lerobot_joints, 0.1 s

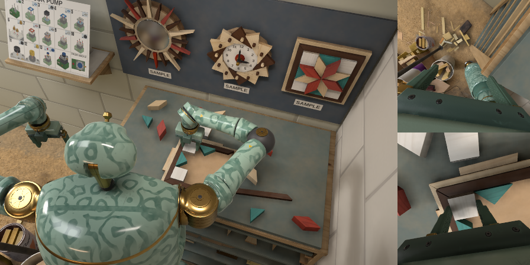R joints 98 45 -97 109 -124 99 51, 470 -198 68, 0 0 -100, -30 -96 0, 54. L joints 113 74 -97 123 133 -113 86, 402 336 155, 1 0 -100, 0 -100 0, 110. Torso joints 286. Base. Camera -289 -239 1136, 61 1 -79, 2 -100 1
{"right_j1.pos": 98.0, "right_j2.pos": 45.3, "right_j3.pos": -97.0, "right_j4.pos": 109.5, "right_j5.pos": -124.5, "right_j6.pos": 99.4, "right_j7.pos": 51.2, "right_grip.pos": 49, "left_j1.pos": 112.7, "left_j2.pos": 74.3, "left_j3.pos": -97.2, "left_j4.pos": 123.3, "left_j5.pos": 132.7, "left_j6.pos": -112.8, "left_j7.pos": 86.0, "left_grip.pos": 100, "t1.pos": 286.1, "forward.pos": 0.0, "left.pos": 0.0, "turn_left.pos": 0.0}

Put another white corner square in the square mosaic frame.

{"right_j1.pos": 97.3, "right_j2.pos": 44.9, "right_j3.pos": -97.2, "right_j4.pos": 108.9, "right_j5.pos": -124.8, "right_j6.pos": 98.7, "right_j7.pos": 51.5, "right_grip.pos": 40, "left_j1.pos": 112.7, "left_j2.pos": 74.2, "left_j3.pos": -97.2, "left_j4.pos": 123.3, "left_j5.pos": 132.7, "left_j6.pos": -112.8, "left_j7.pos": 86.0, "left_grip.pos": 100, "t1.pos": 286.1, "forward.pos": 0.0, "left.pos": 0.0, "turn_left.pos": 0.0}
